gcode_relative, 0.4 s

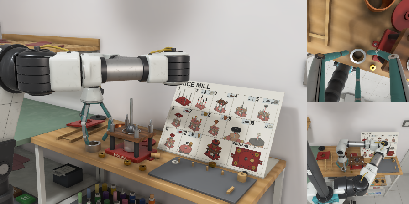R 371 -89 47, 0 0 -100, -24 -97 0, 70, tips 0 -41 199, 36 21 199, -36 20 200. Base. Camera -531 -906 471, 83 50 -22, 52 -85 2

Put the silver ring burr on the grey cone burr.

G91 G1 X0.4 Y-0.2 Z-11.1 A0.0 B0.0 C0.0 S70.0
